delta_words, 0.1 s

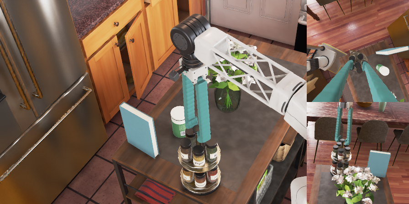R 24 1143 994, 0 100 0, -49 0 87, 53. Camera 1450, -8 70 71, 99 11 0

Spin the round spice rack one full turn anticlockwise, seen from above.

R right 1 tipaway 0 close 40
